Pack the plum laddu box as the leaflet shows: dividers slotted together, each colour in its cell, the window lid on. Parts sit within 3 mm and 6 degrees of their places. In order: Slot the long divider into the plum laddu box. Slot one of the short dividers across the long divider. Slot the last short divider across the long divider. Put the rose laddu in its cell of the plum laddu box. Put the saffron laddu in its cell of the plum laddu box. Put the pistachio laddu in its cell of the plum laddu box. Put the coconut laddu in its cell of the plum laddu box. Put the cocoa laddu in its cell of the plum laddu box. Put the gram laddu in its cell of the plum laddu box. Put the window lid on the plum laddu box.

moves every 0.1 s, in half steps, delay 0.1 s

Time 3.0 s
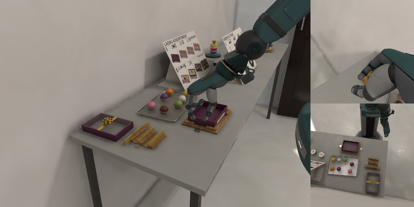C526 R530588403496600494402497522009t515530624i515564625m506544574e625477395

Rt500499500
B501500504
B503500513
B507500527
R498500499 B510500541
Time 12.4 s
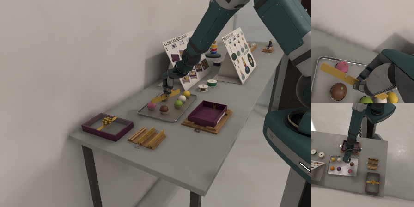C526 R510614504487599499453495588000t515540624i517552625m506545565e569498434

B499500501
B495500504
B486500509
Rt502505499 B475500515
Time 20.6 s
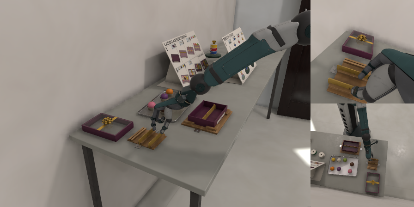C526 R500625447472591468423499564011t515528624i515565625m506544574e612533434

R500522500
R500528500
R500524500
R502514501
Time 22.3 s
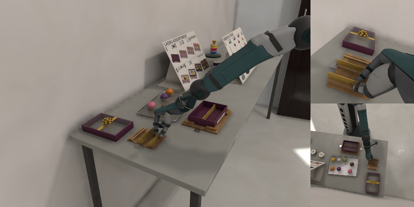C526 R500631447472591468424499564000t515537624i517553626m506544574e611536434

Rt500507498i501492497
Rt501511497i501494498m500500497
R500500500t501510498m500500497
Rm500500497
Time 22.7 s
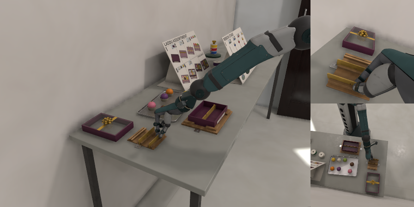C526 R500631447472591468424499564000t515536625i517548625m506544571e611536434

R500498500m500500497
R500484500
R500468500m500500497
R503446503
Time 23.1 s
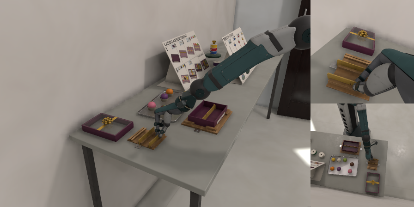C526 R500630447472591468424499564000t515537625i517549625m506544568e611536434

R510430508500502500500
R531432526500504500500m500501498
R554444546500508500500
R569468562501512498500
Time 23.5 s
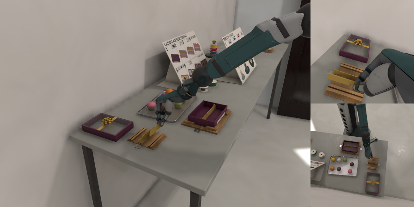C526 R503617450471590469425498566000t515537625i517549625m506544565e615525434

R577488569499514497500
R581498573499514497500
R582500573500514500500
R582500573500516500500
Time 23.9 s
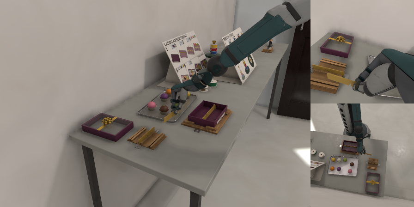C526 R518613464469590471431499573000t515537625i517549625m506545564e624513439

R582502573500516500500
R581502573501516498500
R582500575501516498500
R582500575501518498500
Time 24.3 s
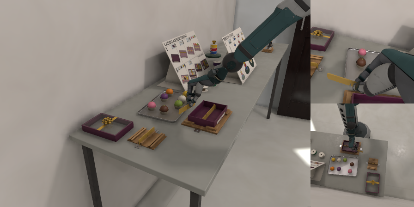C526 R535613479465590475440499580000t515537625i517549625m506545564e632506445

R582500573500518500500t502510497i501495498
R582500573500518500500
R584500574501520498500
R582500575499520497500
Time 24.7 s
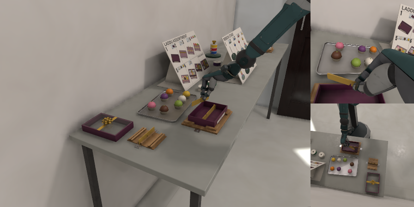C526 R552613494462590480451498587000t515537625i517549625m506545564e639502450

R582500573501520498500
R582500573500520500500
R584500576500520500500
R584500576501520498500
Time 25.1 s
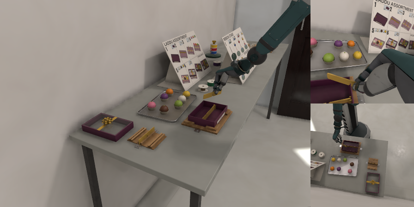C526 R569613509460590486464499593000t515537625i517549625m506545564e646499455

R584500574501520498500
R581502571500520500500
R574500566500518500500
R558500552500514500500
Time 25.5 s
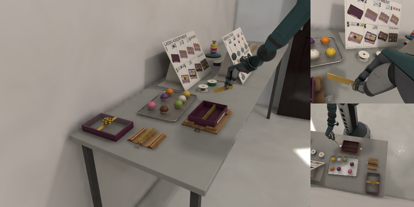C526 R586613524458590492478499598000t515537625i517549625m506545564e653498461

R542500536500510500500
R524500521
hold
R501500503500500500500
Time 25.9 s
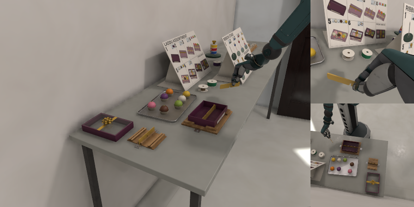C526 R595613532458590495486499599000t515537625i517549625m506545564e657498463

hold
hold
B505500507
B514500519
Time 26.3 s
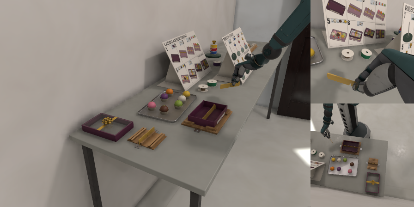C526 R595613532458591495486499599000t515537625i517549625m506545564e657498463

B525501533
R498500495 B535501546
R499500497 B543502556
R499500497 B549503566
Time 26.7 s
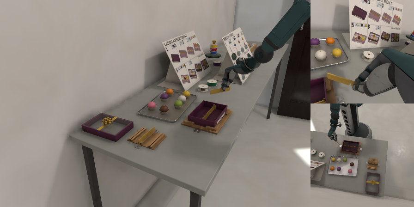C526 R575613514458590491476499597000t515537625i517549625m506545564e646498454

B554504573
B558504575
B559504576
B558504576
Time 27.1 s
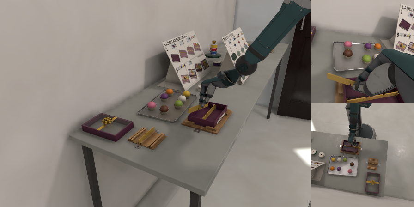C526 R542613469462591482456499590000t515537625i517549625m506545564e625498427

B556504573
B551503566
B545503558
B537502548
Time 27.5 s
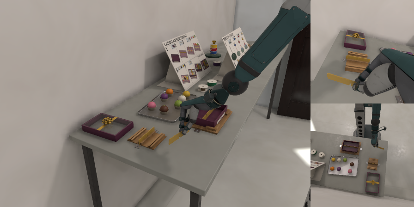C526 R519613420466591474438499579000t515537625i517549625m506545564e609498396

B528501535
B517501521
R501500504 B508501510
B505501498
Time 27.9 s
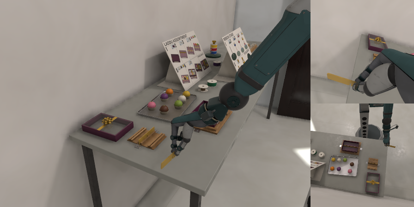C526 R512613397469591471431499573000t515537625i517549625m506545564e603498378

B508501488
B515500479
R501500498 B523500469
B530500460
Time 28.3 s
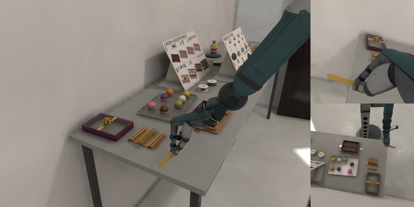C526 R511613399468591473434499575000t515537625i517549625m506545564e601498376

R500500500 B536499452
R499500502 B541498443
B547498436
R500500500500500500500 B552497431
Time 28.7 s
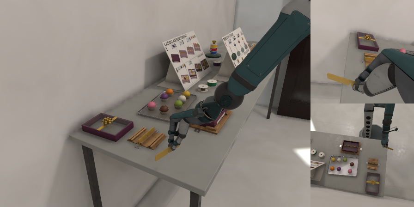C526 R510613404465591477443499582000t515537625i517549625m506545564e596498370

B556496426
B559496421
R499500502 B562495419
B564495415
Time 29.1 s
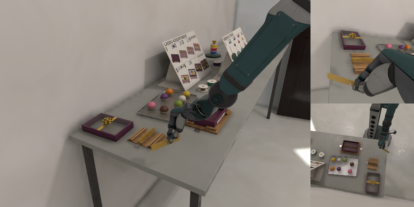C526 R510613415460591486464499593000t515537625i517549625m506545564e587498363

B566494414
B567494414
B567494415
B566494417
